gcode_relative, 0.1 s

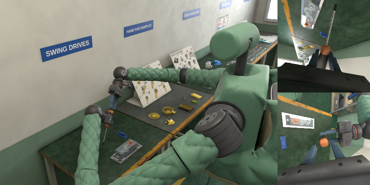R 727 -95 283, -6 63 -77, -8 77 64, 48. L 723 -35 209, 6 -71 -70, 100 8 0, 30. Base. Camera 14 1001 1022, 39 -80 -45, -90 -44 0

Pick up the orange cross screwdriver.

T1 G91 G1 X-0.1 Y8.2 Z-9.9 A0.2 B-0.1 C0.0 S48.0
T2 G91 G1 X0.0 Y0.0 Z0.0 A0.0 B0.0 C0.0 S20.7
